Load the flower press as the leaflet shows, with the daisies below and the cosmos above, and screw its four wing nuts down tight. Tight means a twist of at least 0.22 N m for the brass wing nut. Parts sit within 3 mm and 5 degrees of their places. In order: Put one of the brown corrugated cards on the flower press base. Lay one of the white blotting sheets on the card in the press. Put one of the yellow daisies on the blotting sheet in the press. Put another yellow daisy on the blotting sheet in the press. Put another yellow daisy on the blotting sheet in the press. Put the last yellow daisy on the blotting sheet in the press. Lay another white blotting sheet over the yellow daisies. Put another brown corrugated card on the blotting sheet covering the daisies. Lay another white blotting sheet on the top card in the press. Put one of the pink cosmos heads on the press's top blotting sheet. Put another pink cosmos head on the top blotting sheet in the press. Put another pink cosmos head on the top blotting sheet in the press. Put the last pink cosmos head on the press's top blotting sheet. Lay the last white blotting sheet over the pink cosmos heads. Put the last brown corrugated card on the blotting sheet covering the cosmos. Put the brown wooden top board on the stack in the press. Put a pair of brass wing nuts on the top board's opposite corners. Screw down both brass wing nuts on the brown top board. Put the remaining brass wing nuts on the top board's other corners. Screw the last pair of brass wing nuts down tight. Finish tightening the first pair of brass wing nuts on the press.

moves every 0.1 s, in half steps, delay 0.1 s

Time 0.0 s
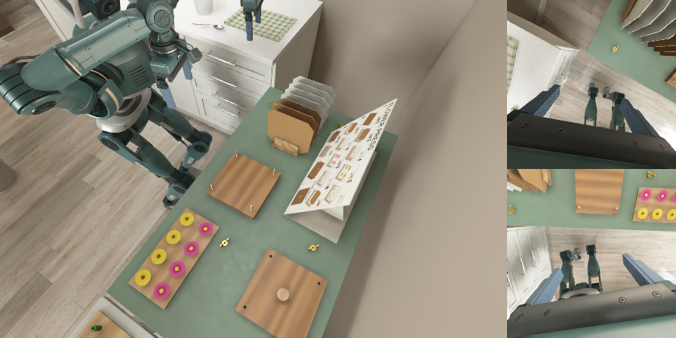C558 R444632393500600500473500404110e383592353 L497644490500600501473501404110e450601547

hold
R500494500 L500494500
R500482500e500482500 L500480500e500482500
R500464500e500464500 L500464500e500464500
R500452500e500454500 L500452500e500454498
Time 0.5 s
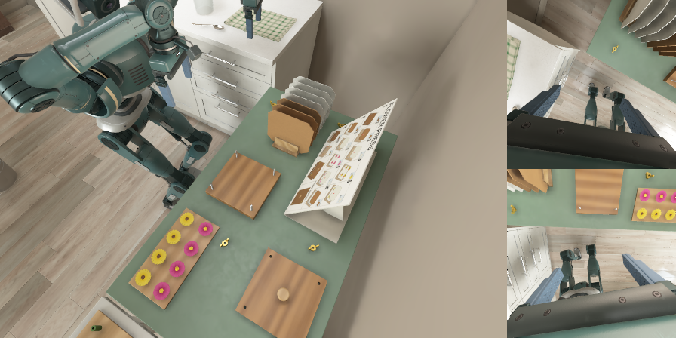C558 R444629393500600500473500404110e383590353 L497641490500600501473501404110e450600547

R500448500e500456502 L500448500e500454498
R500452500e500456502 L500452500e500456498
R500458500e500458500 L500460500e500458500
R500468500e500460498 L500468500e500462502
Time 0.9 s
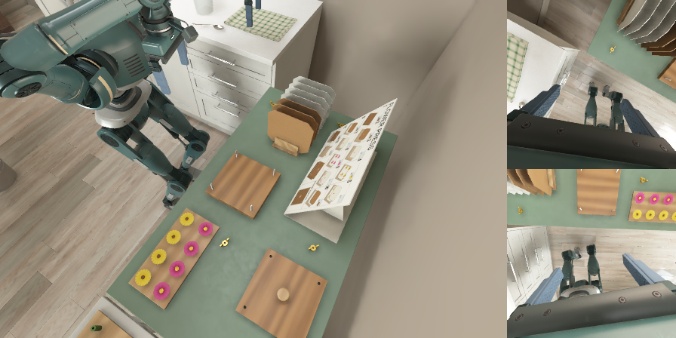C558 R444618393500600500473500404110e383581353 L497630490500600501473501404110e450590546

R500484500e499472496 L500484500e501474504
hold
hold
hold
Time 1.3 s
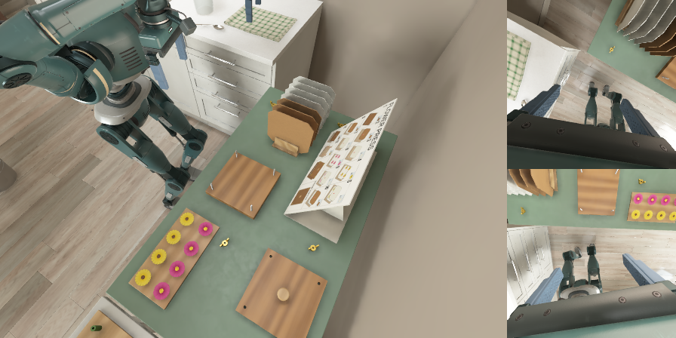C558 R444615393500600500473500404110e383575353 L497627490500600501473501404110e450584547

hold
hold
L500500498
L498502492496498501500
L498504484492494502500
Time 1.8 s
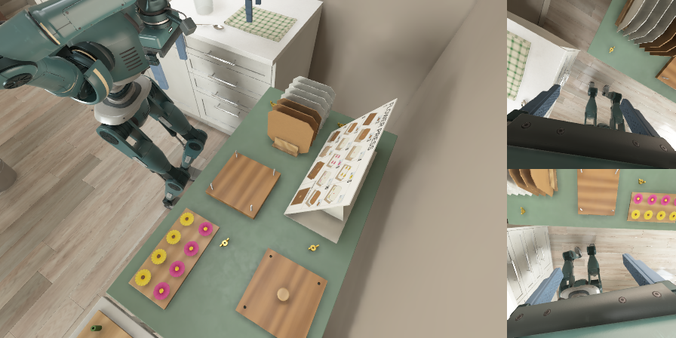C558 R444615393500600500473500404110e383575353 L497627489500600500474500404110e450584547

L496508476488490503500
L496510468484484502500e500502502
L494512458481480505500e500500500
L492512451475478508500e502502501
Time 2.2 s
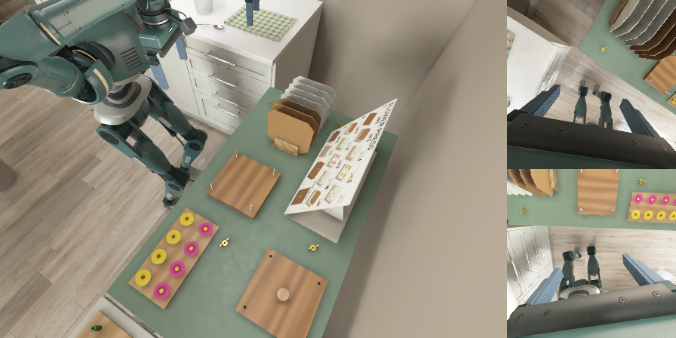C558 R444615393500600500473500404110e383575353 L496629484499600490483490402110e451585547

L489512441472472511500e503506503
L488508435469466514500e503508503
L486504429465462517500e503510505
L487500425461458524500e503510505
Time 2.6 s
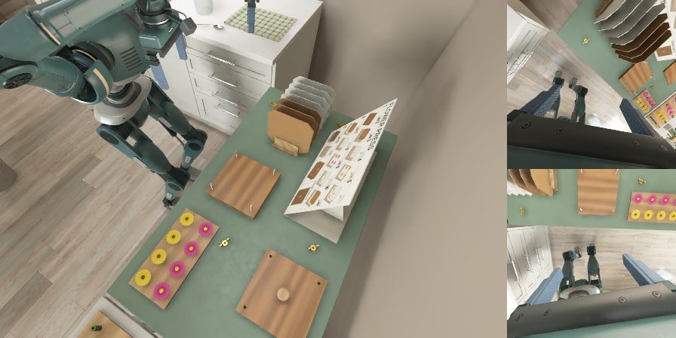C558 R444615393500600500473500404110e383575353 L493632470494595468507469405110e452586547

L486494421458452531500e505510505
L488488420458446538500e505512505
L492482421457442544500e505512505
L499476424456440553500e505512505
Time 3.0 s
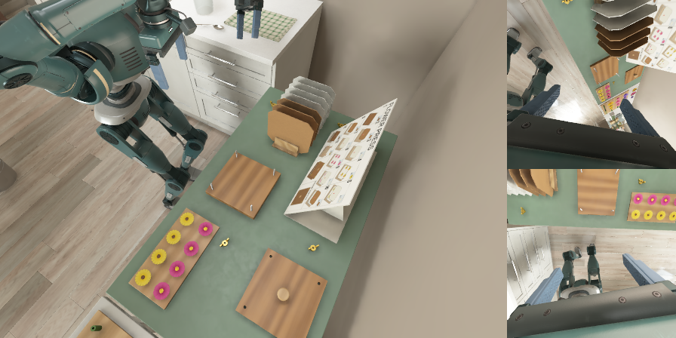C558 R444615393500600500473500404110e383575353 L490630453491579439550450429110e452588548

L506470428455436559500
L515468438455432567500
L526468448455430575500
L540470461455430582500
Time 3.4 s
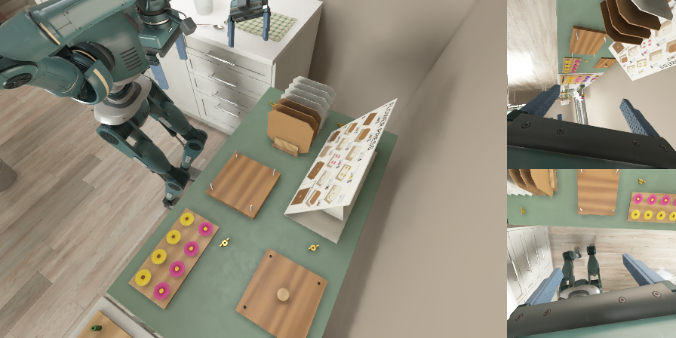C558 R444615393500600500473500404110e383575353 L492624438497551414593470479110e454591549

L551478475454428586500
L559488489453426592500
L565498504450426597500
L569502520448426602500
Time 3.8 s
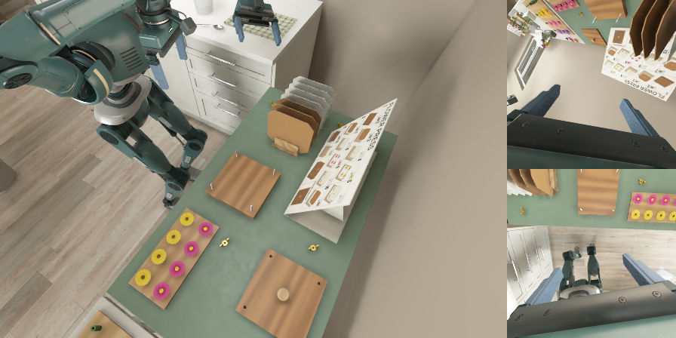C558 R444615393500600500473500404110e383575353 L503620434523526406587537532110e455594550

L561500530444430605500
L544494534445440599500
L527490532449452591500
L516492531452460587500e496514517
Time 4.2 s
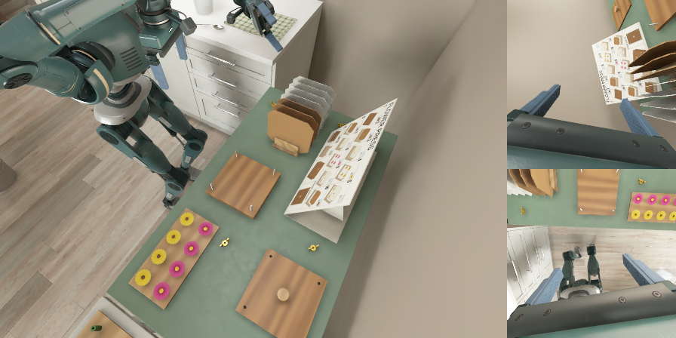C558 R444615393500600500473500404110e383575353 L515620440552519417516594531110e456597552

L510500531453460584500
L510518539456458587500
L507542550459454591500e497526521
L504574563468446595500e500538525
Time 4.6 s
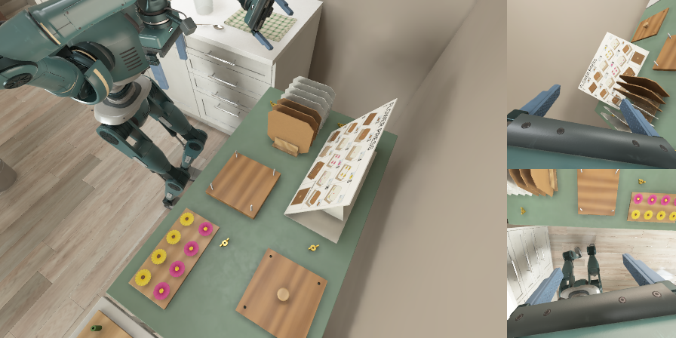C558 R444615393500600500473500404110e383575353 L517621448561530427449586492110e455600556

L503604578482442591500e503542520
L499614587494442580500e501538518
L491614595504444571500e498534517
L480606600508446564500
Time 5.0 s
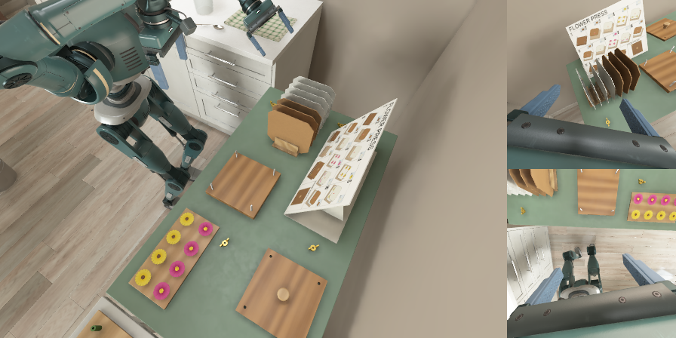C558 R444615393500600500473500404110e383575353 L517644465559563449420538453110e455609561

L470596602511448561500
L464582600512450557500
L458568593513452552500
L453556584514456548500
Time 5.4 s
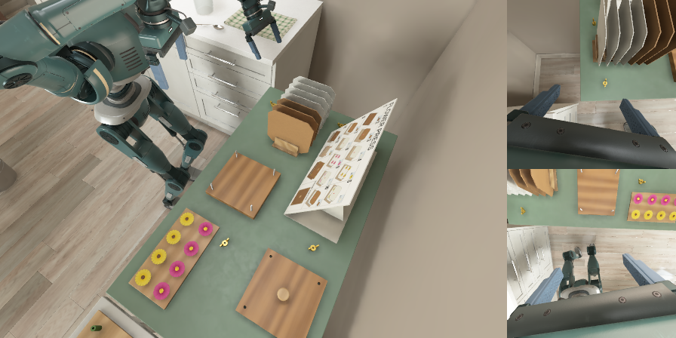C558 R444615393500600500473500404110e383575353 L510663487540588475434509426110e452613565

L451544574515462542500
L452534564513468536500
L456524553510472532500
L461518543509476529500
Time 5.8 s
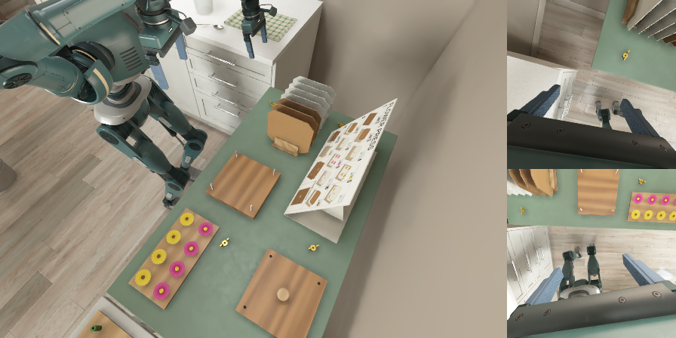C558 R444615393500600500473500404110e383575353 L500672502516598492455500410110e450615569

L470514535510482522500
L475510525508488515500
L484506517505492511500
L492502508
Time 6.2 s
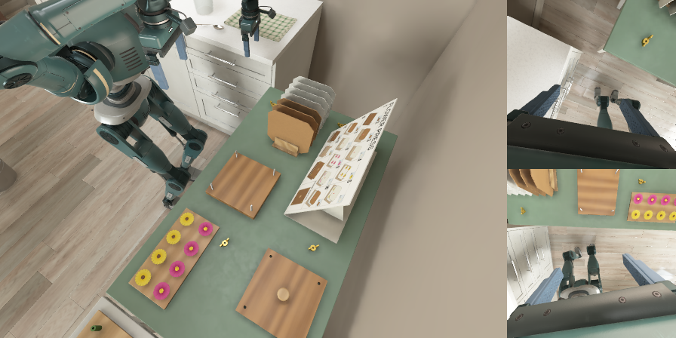C558 R444615393500600500473500404110e383575353 L493674509502600499467500406110e449616570

L497500503500498502500
hold
hold
hold
B504497496
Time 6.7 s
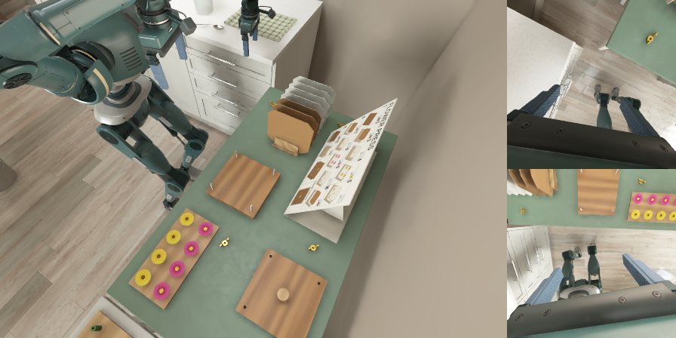C558 R444615393500600500473500404110e383575353 L492674510500600500469500405110e449616571

B512490486
B522482473
B530474463
B535470458
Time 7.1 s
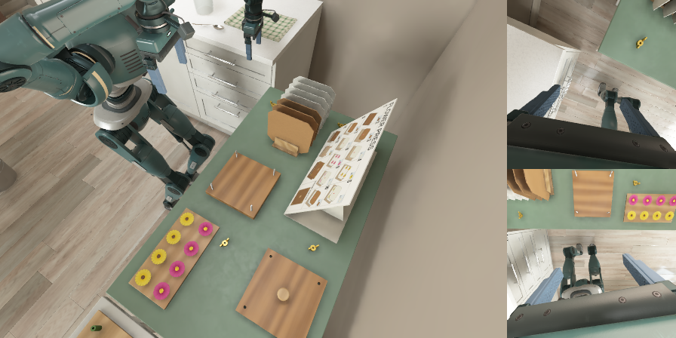C558 R445615385500600499469499405110e382575347 L497674500500600499465500406110e456616562

B537468456
L500500500 B534471459
B528476466
B519484476
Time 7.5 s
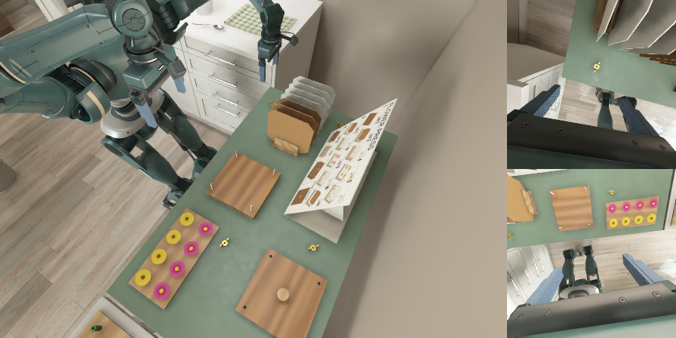C558 R445615358500600500457500410110e377575329 L512674465500600500453500412110e479616533

B509493489
hold
hold
hold
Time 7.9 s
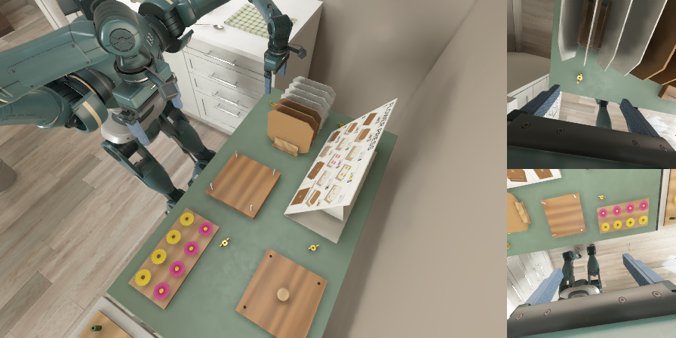C558 R444615349500600500453500412110e375575323 L516674453500600500449500414110e486616522

hold
hold
hold
R507528494500500500494 L492496469497500497489
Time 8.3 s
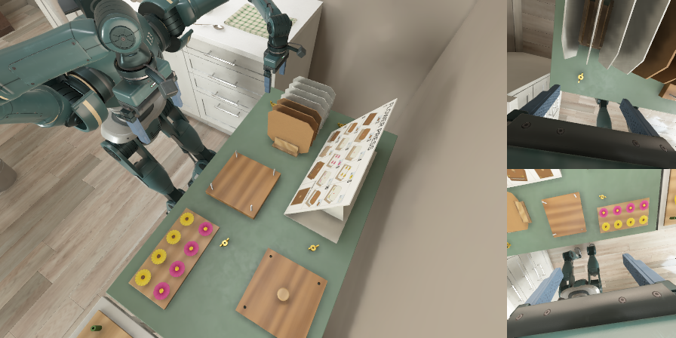C558 R444615350500600500453500412110e375575324 L516674454500600500449500414110e486616523

R516560483500502500486 L481490435496500491472
R522584474e513526478 L475486409495500487500
R524594473500502500489e515528480 L474484399493500487470
R527598475e519530479 L471484396491500488500
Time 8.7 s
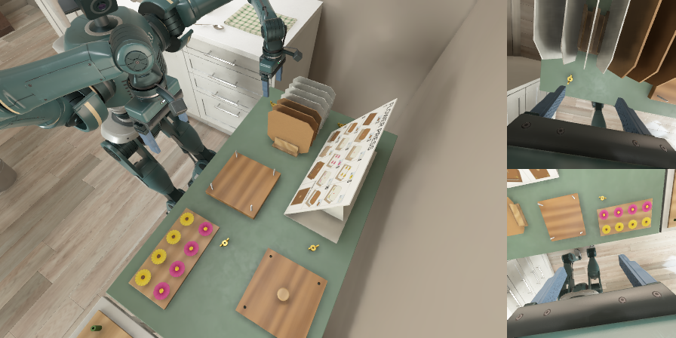C558 R447626346500600500452500412096e377579320 L513673442506600497449501414087e489614516

R526600473500502500491e522532480 L471484394490500486472
R526600473e525542475 L471484394492500485500
R526600473501502498491e528552472 L471484394492502485473
R527598475501502498500e527548477 L477480394490502484500
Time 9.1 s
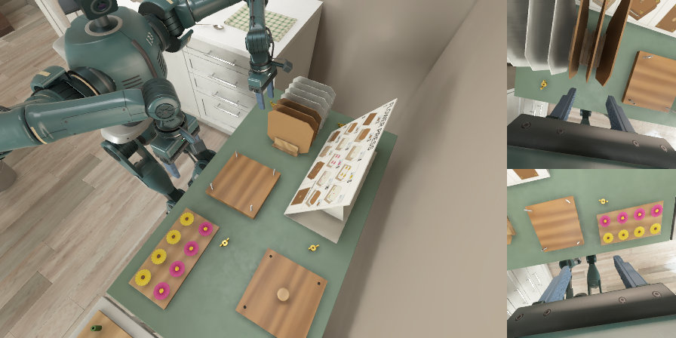C558 R453648341499600500451499413079e383586316 L506669419516598491449501414051e495609499

R527598475500502498492e530548482 L486478398487500481481
R527598475500502498500 L515476428485500473500
R527598477500502500496 L547476465482500470497
R527598485500502500500e537550491 L574480508481500468500
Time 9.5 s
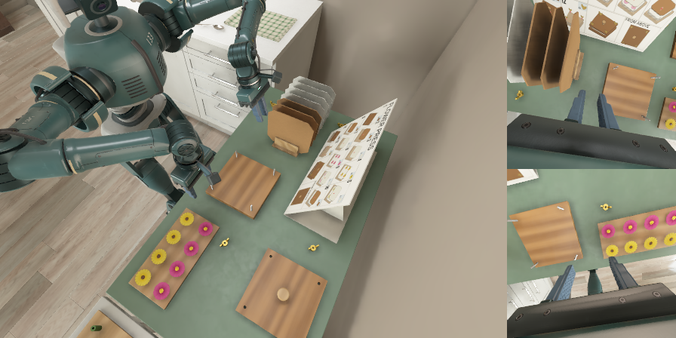C558 R458670335500600500450500413062e389597311 L505665399531593483449501414023e495605482

R524598496e537556493 L587486536482502471500
R517582504e529556493 L574502541489502480500
R514558507 L550516535496500491500
R507530504500502498500 L525514518
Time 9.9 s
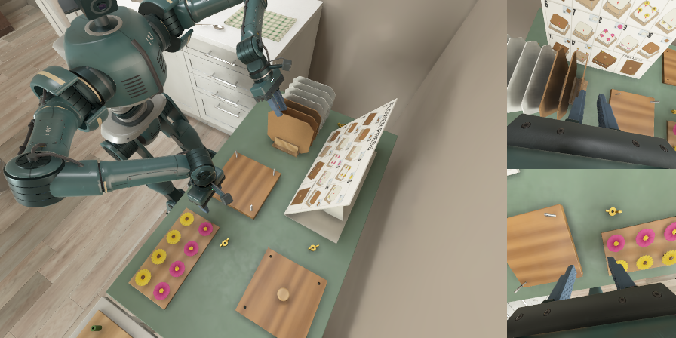C558 R463690333499600500450500414058e397608310 L521662403548583472448501414022e495607493

R502510501
hold
hold
hold
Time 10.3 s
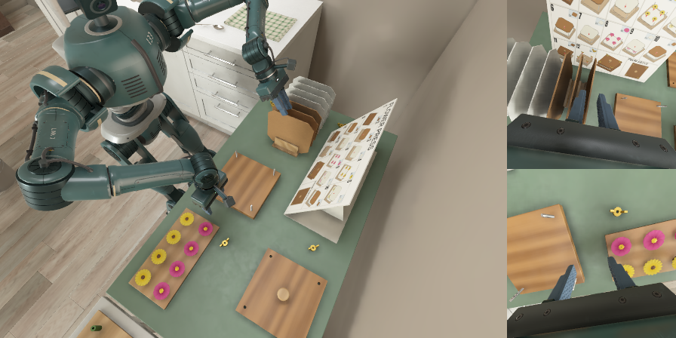C558 R464694334500600500449500414058e399611310 L524664406549582472448501414022e495609495

R506518499 L511516495
R514540497 L520532491501500498500e504508484
R517550496 L524538488503500497500
R516548496 L520530489503500497478
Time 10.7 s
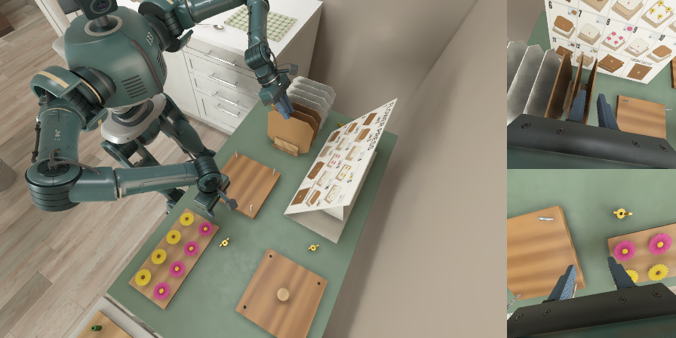C558 R466700333500600500449500414058e401613310 L527669404550582472449503414022e496610494

R514542498 L509518496
R513536501 L502500500500500500500
R509522502 L500470500
L500442500
